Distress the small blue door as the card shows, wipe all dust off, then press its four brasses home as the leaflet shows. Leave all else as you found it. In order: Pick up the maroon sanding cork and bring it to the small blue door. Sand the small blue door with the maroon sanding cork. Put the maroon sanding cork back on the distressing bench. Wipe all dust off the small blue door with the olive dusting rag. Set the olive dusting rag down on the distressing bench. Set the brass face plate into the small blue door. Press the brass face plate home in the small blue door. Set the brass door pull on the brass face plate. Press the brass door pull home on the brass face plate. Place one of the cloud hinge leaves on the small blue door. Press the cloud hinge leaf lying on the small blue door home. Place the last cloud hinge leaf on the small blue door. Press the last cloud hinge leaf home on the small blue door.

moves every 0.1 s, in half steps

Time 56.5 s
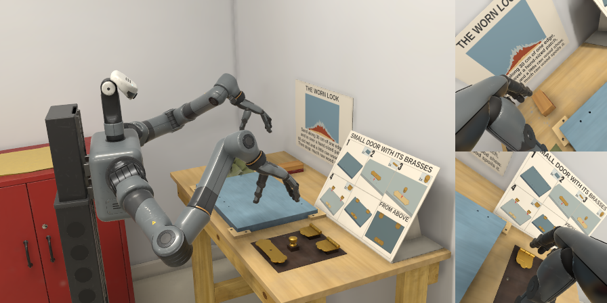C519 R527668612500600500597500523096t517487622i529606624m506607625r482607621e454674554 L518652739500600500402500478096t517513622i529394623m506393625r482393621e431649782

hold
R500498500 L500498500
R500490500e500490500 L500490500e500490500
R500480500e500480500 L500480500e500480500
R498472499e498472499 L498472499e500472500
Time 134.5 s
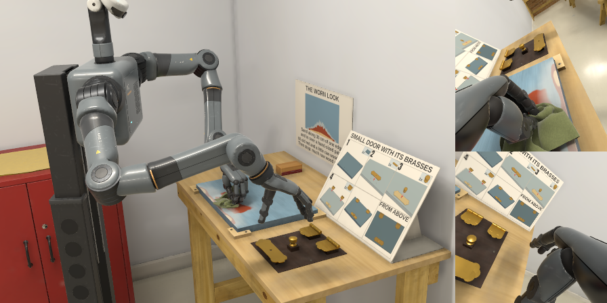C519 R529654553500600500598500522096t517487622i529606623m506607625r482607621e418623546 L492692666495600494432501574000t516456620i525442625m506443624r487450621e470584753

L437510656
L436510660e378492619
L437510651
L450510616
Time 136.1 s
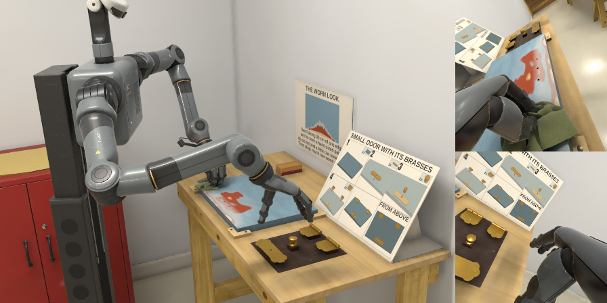C519 R529654552500600500598500522096t517487622i529606623m506607625r482607621e418623546 L475692702494600494432501574000t515456620i525442625m506443624r487450621e438582782

L547510381
L559510353
L563510349e623516377
L560508347
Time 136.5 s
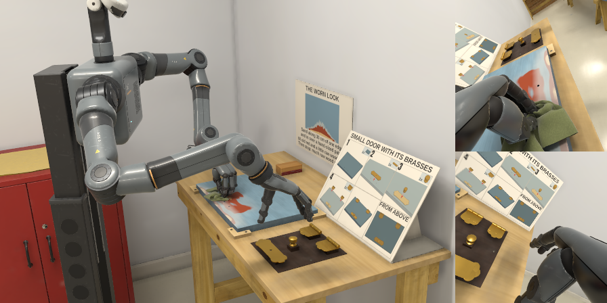C519 R529654553500600500598500522096t517487622i529606623m506607625r482607621e418623546 L484692679493600494433500574000t515456620i525442625m506443624r487450621e463585762

L559508349
L559508349e565514360
L561508348e549512354
R504502500 L557508348e530512351
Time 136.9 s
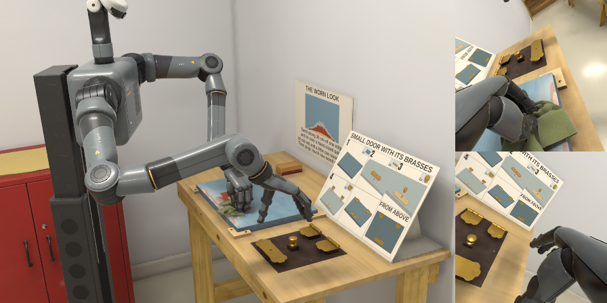C519 R528654553500600500598500522096t517487622i529606623m506607625r482607621e418623546 L499692644493600495433500574000t515456620i525442625m506443624r487450621e478586732

L550508350e514514356
R501504498 L511508430e504514433
L465508549e496510556
R500496504 L439508633e485508637
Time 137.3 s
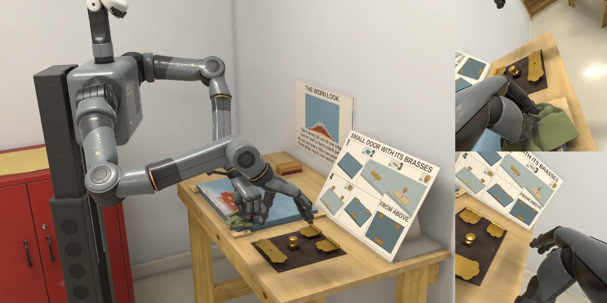C519 R529655551500600501598500522096t517487622i529606623m506607625r482607621e418623546 L502692629494600495433499574000t515456620i525442625m506443624r487450621e480587720

L435510661e470510649
L437510662e453502647
R502502501 L437510656e435500644
L437510651e418496640
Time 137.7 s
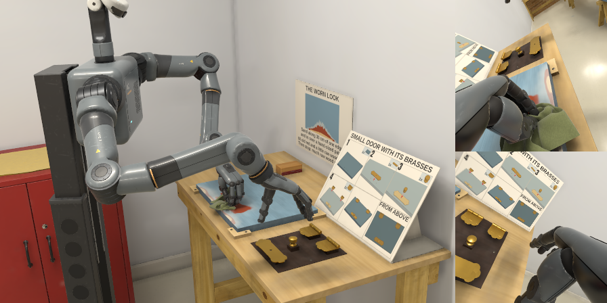C519 R529654553500600500598500522096t517487622i529606623m506607625r482607621e418623546 L488692662495600494433501574000t516456620i525441625m506443624r487450621e470587752

L436510653e403490628
R498500499 L435510655e385488617
L437510656e369488605
Re500498500 L447510625e384488576
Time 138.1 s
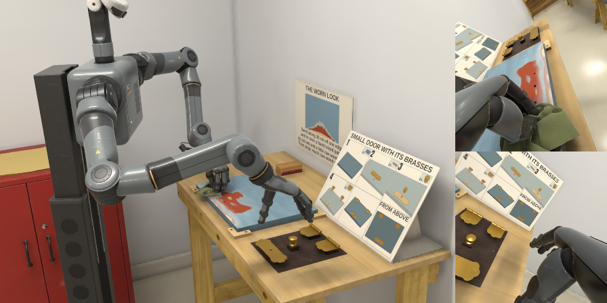C519 R529654552500600500598500522096t517487622i529606623m506607625r482607621e418623546 L477692689495600493433501574000t516456620i525441625m506443624r487450621e446584777

R500500500 L463510582
L475510555
L479510545
L478510547
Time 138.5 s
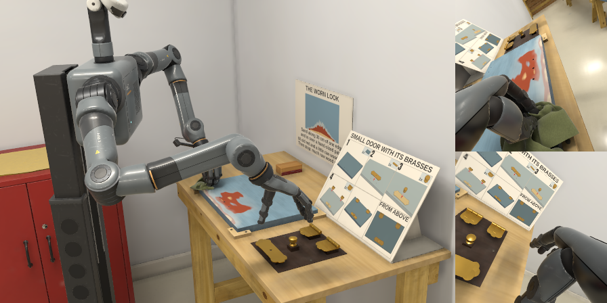C519 R529654552500600500598500522096t517487622i529606623m506607625r482607621e418623546 L469692706495600494433501574000t516456620i525441625m506443624r487450621e431582785

L477510549
L477510551
L486510525
R501500503 L499510491
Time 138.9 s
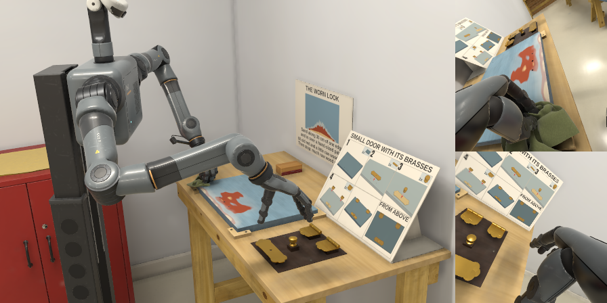C519 R528654552500600500598500522096t517487622i529606623m506607625r482607621e418623546 L466692713495600494433501574000t516456620i525441625m506443624r487450621e420582788

L511510466
R504504500 L515510459
L514510458e551512483
L512510457
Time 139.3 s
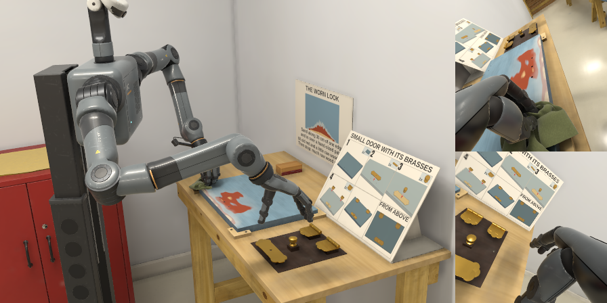C519 R529654553500600500598500522096t517487622i529606623m506607625r482607621e418623546 L468692706494600494432501574000t516456620i525441625m506443624r487450621e431582784

L512510457
L525510434
L545510393
L557510359e636528399
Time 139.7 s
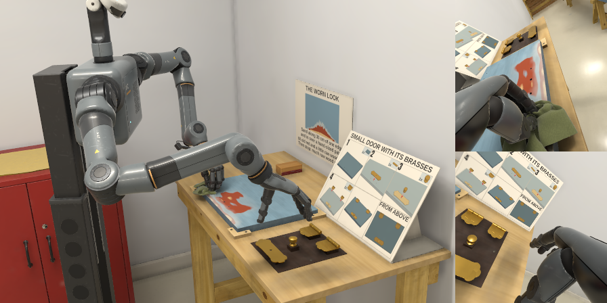C519 R528653553500600500598500522096t517487622i529606623m506607625r482607621e418623546 L472692694494600493432501574000t516456620i525441625m506443624r487450621e447586777

L561510348e628526381
L562510346e608526372
L561508350e587522366
R500500500 L560508352e571518358
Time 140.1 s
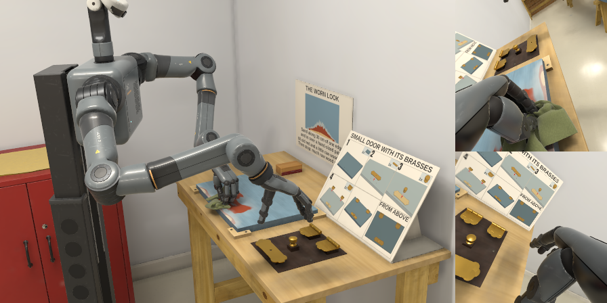C519 R529654552500600500598500522096t517487622i529606623m506607625r482607621e418623546 L487692659493600494433500574000t516456620i525441625m506443624r487450621e471589750

L561508350e552516355
R504502500 L560508347e536516353
L553508347e519514353
R501502498 L521508410e506512417
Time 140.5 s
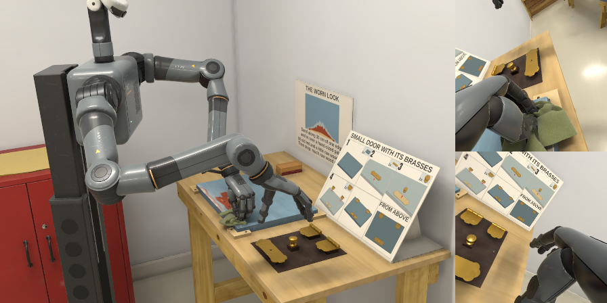C519 R529654553500600500598500522096t517487622i529606623m506607625r482607621e418623546 L500692627493600495433499574000t515456620i524442625m506443624r487450621e480590719

L472508528e496510533
L442508619e486512617
R501494509 L436510660e470510649
L436510664e455500650
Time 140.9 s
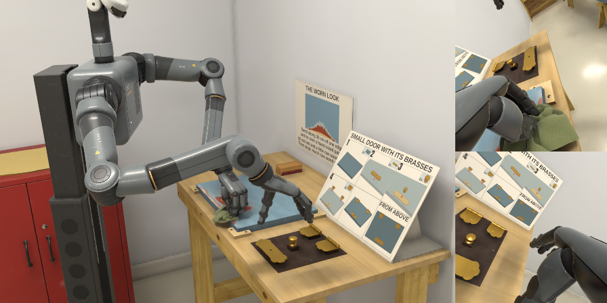C519 R529654552500600500598500522096t517487622i529606623m506607625r482607621e418623546 L493692638494600494433500574000t516456620i525442625m506443624r487450621e477590736

R501500503 L436510660e438498641
R501504496 L436510653e420492639
L437510651e404486631
R498500499 L436510653e387484618
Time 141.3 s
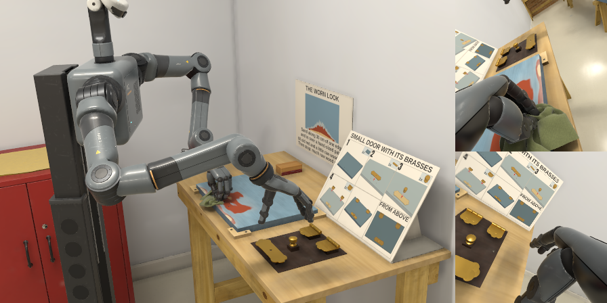C519 R529654552500600500598500522096t517487622i529606623m506607625r482607621e418623546 L480692670495600494433501574000t516456620i525442625m506443624r487450621e461588765

L437510658e369476609
L444510637e378478580
L458510595
L468510567
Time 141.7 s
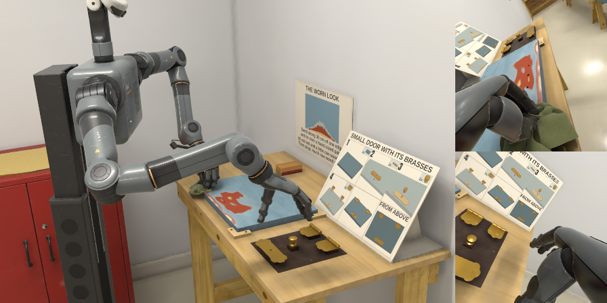C519 R528653553500600500598500522096t517487622i529606623m506607625r482607621e418622546 L468692698495600493433501574000t516456620i525441625m506443624r487450621e436583783

L474510557
L474510557
L473510556
L486510527
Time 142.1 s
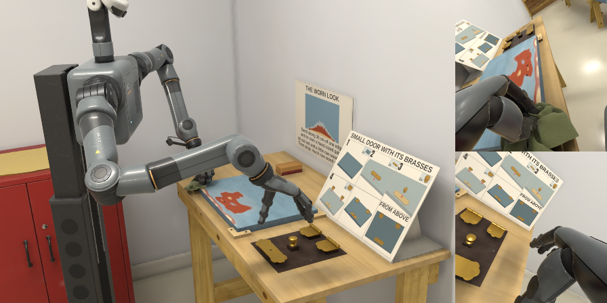C519 R529654552500600500598500522096t517487622i529606623m506607625r482607621e418622546 L462692710495600493433501574000t516456620i525441625m506443624r487450621e422582787

L504510484
L514510456
L520510448e558520481
L519510445
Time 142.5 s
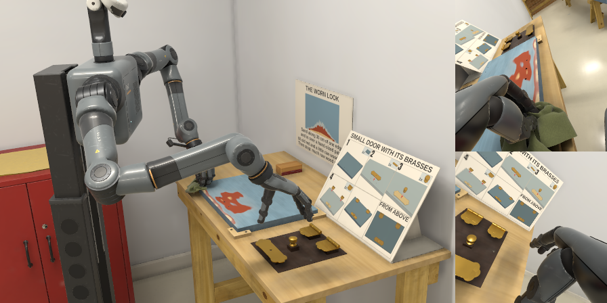C519 R529654553500600500598500522096t517487622i529606623m506607625r482607621e418623546 L464692703494600493432501574000t516456620i525442625m506443624r487450621e430583785

L518510441
L534510408
L552510372
L562510352e633540392
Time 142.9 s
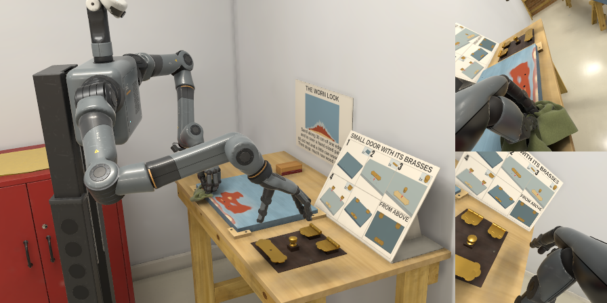C519 R528653553500600500598500522096t517487622i529606623m506607625r482607621e418623546 L471692685494600493433501574000t516456620i525441625m506443624r487450621e449589775

L564510347e621532377
L562508346e601528367
L560508352e579526363
L560508352e562518363
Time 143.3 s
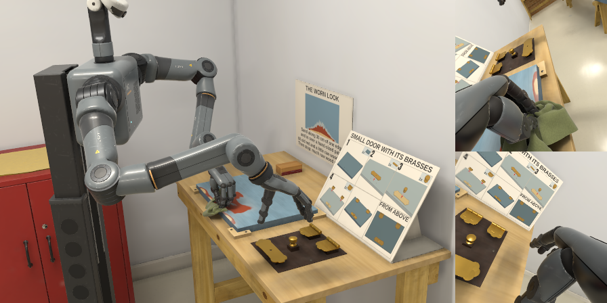C519 R528654552500600500598500522096t517487622i529606623m506607625r482607621e418623546 L484692653493600494433500574000t516456620i525441625m506444624r487450621e472593748

L561508350e546518355
R504502500 L559508349e529514359
L553508358e513516362
R501502498 L533506408e502510415
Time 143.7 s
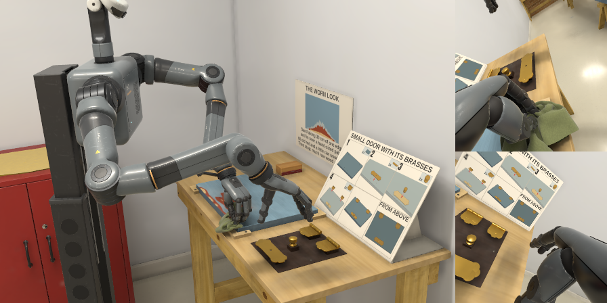C519 R529654553500600500598500522096t517487622i529606623m506607625r482607621e418623546 L495692626493600495433499574000t516456620i525441625m506444624r487450621e479594718

L511506466e498512465
Le498510499
R502498505 L500506506
hold
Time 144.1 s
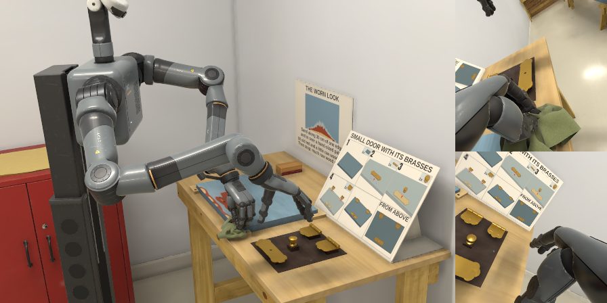C519 R529654553500600500598500522096t517487622i529606623m506607625r482607621e418623546 L498692617494600495433500574000t516456620i525441625m506443624r487450621e479595714

L500508506
L480508552
L453508613e492502608
L439510650e478502637
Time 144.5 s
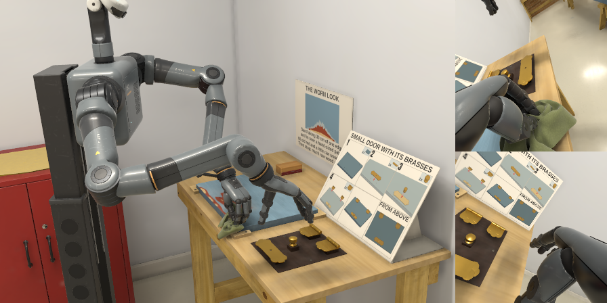C519 R529654552500600500598500522096t517487622i529606623m506607625r482607621e418623546 L493692627494600494433500574000t516456620i525441625m506443624r487450621e479595725

L436510660e464498642
L436510660e447496640
L438510654e432488637
R500502496 L439510652e416480633
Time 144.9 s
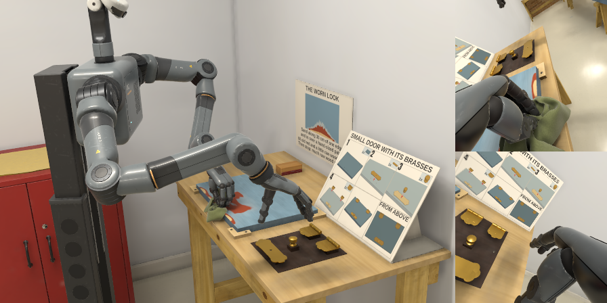C519 R529654553500600500598500522096t517487622i529606623m506607625r482607621e418623546 L480692660495600493433501574000t516456620i525441625m506443624r487450621e468593755

L438510654e399478622
L435510657e380472615
L435510657e366464601
L447510630
